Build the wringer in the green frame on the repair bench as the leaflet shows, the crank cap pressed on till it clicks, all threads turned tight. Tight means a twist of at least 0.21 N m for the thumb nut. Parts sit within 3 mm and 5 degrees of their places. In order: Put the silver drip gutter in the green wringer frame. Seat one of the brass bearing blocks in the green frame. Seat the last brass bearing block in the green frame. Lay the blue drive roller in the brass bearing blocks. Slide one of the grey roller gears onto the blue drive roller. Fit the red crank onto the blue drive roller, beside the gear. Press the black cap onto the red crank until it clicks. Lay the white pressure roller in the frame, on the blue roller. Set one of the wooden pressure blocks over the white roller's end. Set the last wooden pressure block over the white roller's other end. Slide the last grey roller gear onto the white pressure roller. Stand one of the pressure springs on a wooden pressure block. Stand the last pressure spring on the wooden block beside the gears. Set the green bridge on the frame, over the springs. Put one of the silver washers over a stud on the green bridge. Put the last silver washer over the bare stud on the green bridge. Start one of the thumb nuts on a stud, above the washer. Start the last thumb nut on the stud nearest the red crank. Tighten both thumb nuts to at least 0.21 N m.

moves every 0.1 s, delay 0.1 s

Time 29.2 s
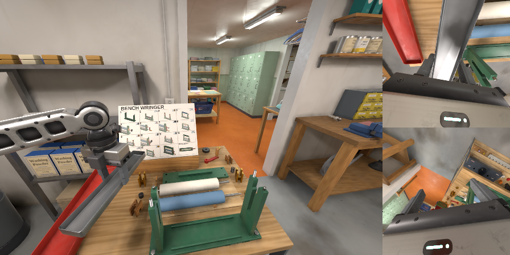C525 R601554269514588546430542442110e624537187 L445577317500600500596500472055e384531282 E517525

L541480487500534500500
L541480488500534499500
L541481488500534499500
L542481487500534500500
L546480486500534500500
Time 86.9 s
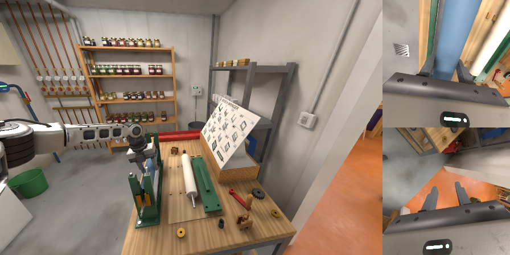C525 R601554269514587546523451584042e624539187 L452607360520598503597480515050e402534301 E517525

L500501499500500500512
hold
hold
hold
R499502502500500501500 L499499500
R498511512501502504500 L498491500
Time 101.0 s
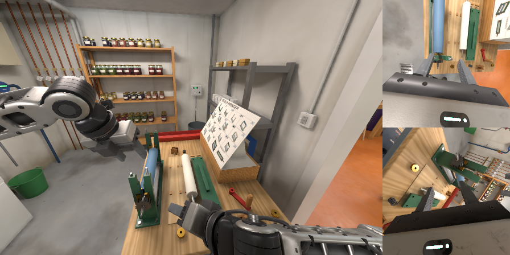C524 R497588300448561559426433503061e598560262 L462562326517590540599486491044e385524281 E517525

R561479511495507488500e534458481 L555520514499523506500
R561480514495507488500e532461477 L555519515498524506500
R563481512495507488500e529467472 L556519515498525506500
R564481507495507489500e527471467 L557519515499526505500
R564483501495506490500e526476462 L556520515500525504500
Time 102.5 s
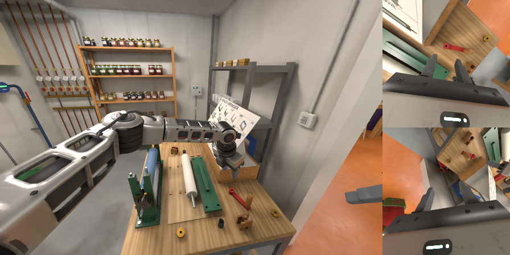C524 R591559280506587550410484540061e625534196 L541604347526595516553500415044e461537313 E517525

R529485467497504494500 L507540506e515521496
R523490480497503496500 L505528506
R516494490 L504516504
R507497497499501499500 L502507502
hold
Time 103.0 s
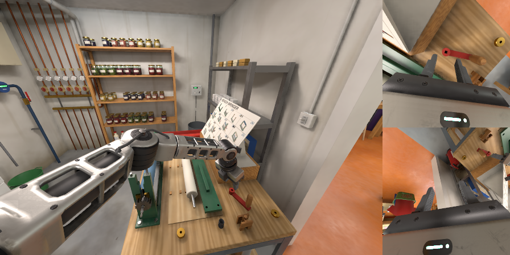C525 R601554270513588546411491544061e623536186 L544617349526595517553500415044e467544312 E517525

hold
hold
R501500500 L500500500
hold
hold
hold
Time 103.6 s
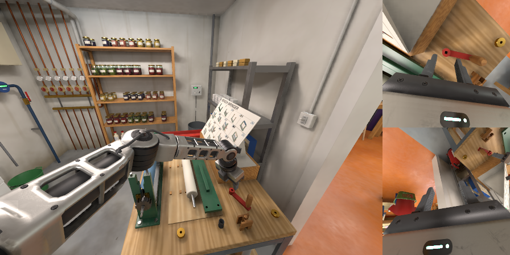C524 R602554270514588546411491544061e623536186 L544617349526595517553500415044e467544312 E517525

hold
hold
L500500501
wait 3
L503512502
L506523504499499500500
L507527504
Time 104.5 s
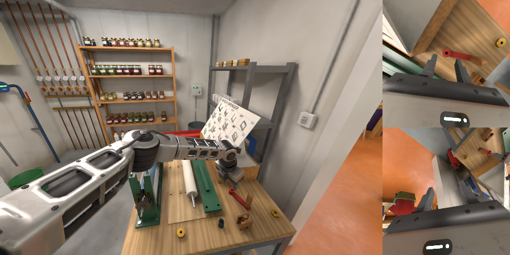C524 R602554270514588546411491544061e623536186 L545621350526595517553500415044e470548310 E517525

L507523505500500500500
L505518503
L503512502
L502506501
hold
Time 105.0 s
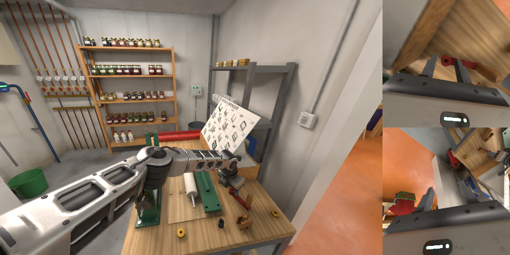C524 R602554270514588546411491544061e623536186 L548630351526595516554500416044e475555306 E517525

L500500500
L500500500500500500460
L500500500500500500460
L499500501500500500473
hold
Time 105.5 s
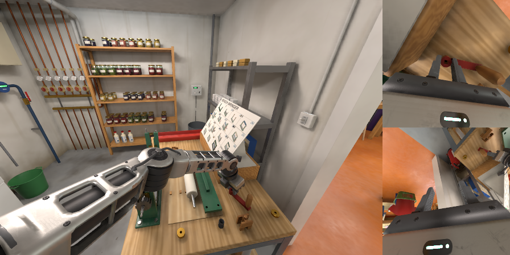C524 R602554270514588546411491544061e623536186 L548630351526595516554500416025e475555306 E517525

L500500500
L500500500
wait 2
L499490499
L497479498
L494467496e483476512
L491459494e480470513
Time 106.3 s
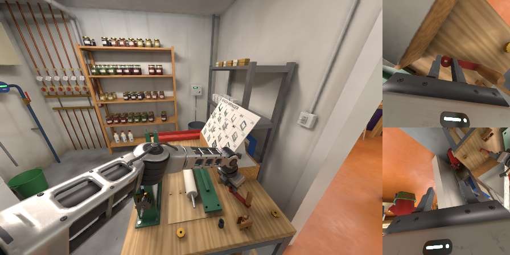C525 R602554270514588546411491544061e623536186 L547625351526595517554500416025e473552308 E517525

L492451495e481467510
Re500500500 L495446497e486469506
L500445500e493470502
L503447502
L505455502
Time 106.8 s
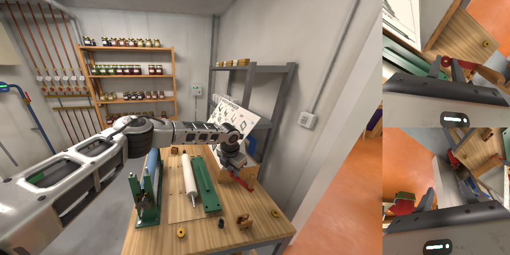C525 R602554270514588546411491544061e623536186 L545595349526595516554500416025e465533312 E517525

L505464502
L503475502
L502485501
L501493501
L500497500
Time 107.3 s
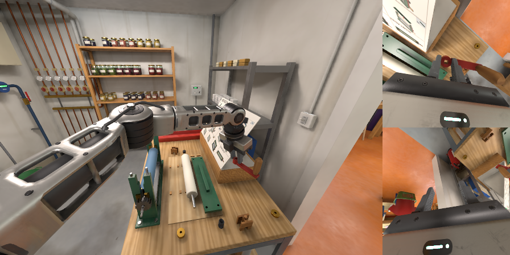C525 R602554270514588546411491544061e623536186 L546583350526595516554500416025e466528311 E517525

hold
hold
B500500501
B500500507
L500500500 B500500517
R499500500 B500500530
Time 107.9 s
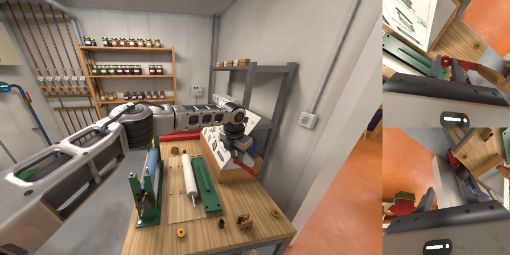C524 R602554270514588546411491544061e623536187 L546583350526595516554500416025e465528311 E517525

R499500501 L499500500 B500500543
R499500501 L498500500 B500500554
R499500501 B500500562
L499499500 B500500569
B500500574
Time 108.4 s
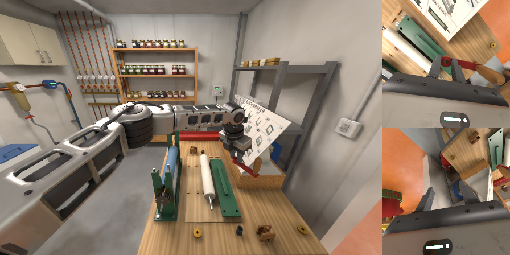C525 R601554270514588546411491544061e624535190 L546584350526595516554500416025e463528311 E517525

L499499500 B500500577
B500500577
B500500575
R500500500 B500500572
B500500566
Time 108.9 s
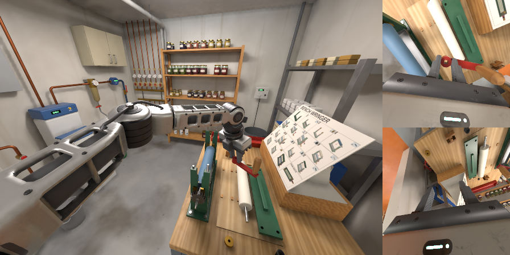C525 R601554270514588546411491544061e624535190 L546583350526595516554500416025e463528311 E517525

B500500558
B500500548
L501499499 B500500537
R500500499 L502499499 B500500525
B500500512
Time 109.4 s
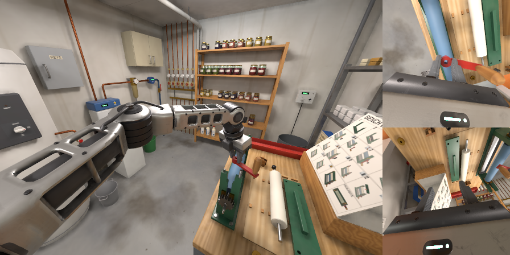C525 R601554270514588546411491544061e624535187 L546583350526595516554500416025e465528311 E517525

R501500498 L502500499
hold
hold
hold
L500483501503504498500
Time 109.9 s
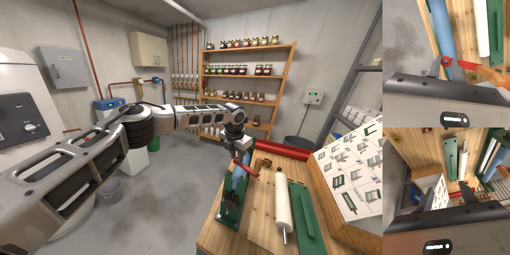C524 R601554270514588546411491544061e623536186 L546584350526595516554500416025e466528311 E517525

L503468498507508496500
L510470481512512494500
L518484461517515493500
L522501450520517492500e487487500
L522513447522519492500
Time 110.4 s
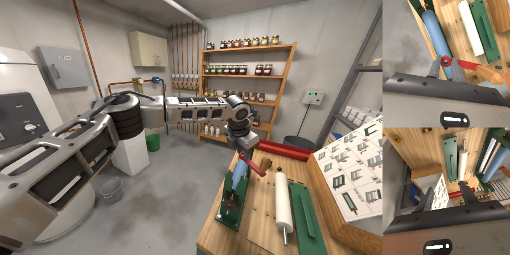C525 R601554270514588546411491544061e623536186 L552573340539587530537515408025e459520312 E517525

L519521446525519494500
L515523446527519494500
L505525448529518495500
L493526451531517496500
L479526457533515497500
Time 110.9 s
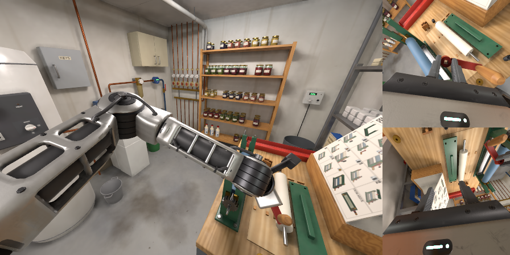C524 R601554270514588546411491544061e623536186 L558584314559564549512553416025e463523311 E517525

L467524464533512497500e516527498
L457522472533510498500
Re500500500 L451520479533508499500e502540500
L448519484531505499500e484556502
L448520489528503500500e470560500
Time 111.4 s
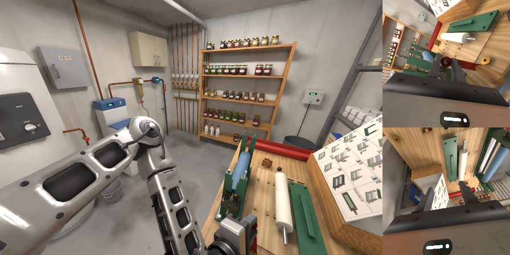C524 R601554270514588546411491544061e623536186 L539597296573526563500592461025e469539311 E517525

L460517499522501500500e460548499
L476513510517500500500e457534498
L492506515512500500500e467518498
L502501513507501500500e480508498
L504499507e490503499
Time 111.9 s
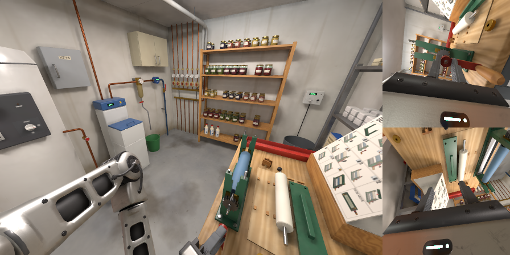C525 R602554270514588546411491544061e623535186 L522605298575501566500600498025e449562310 E517525

L502499503501500500500
hold
hold
hold
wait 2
L502500503502500504500e496500500
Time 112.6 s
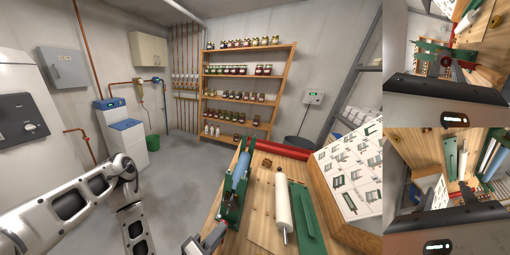C525 R601554270514588546411491544061e623536186 L523605299575500566500600500025e448562311 E517525

L505500507505499507500e491501500
L505500509506499509500e489502499
L504500508505500509500e489501499
L505500509504500507500e492499500
L506500510503500505500e494499500
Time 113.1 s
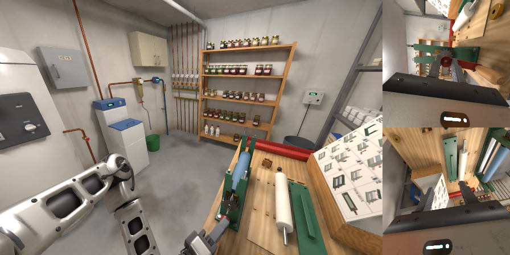C525 R601554270514588546411491544061e623535186 L525605303574505567487599508025e443562310 E517525

L507500512e492501499
L507500512e490504498
L506499510e491504498
L504499507e493504498
L502499504501500500500
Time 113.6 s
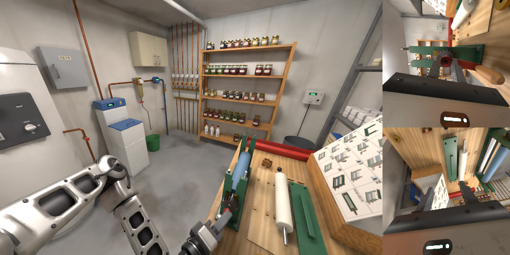C525 R601554270514588546411491544061e623536186 L529605308574506567483598509025e439564309 E517525

hold
hold
hold
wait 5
L503499505
L506499509e497502499
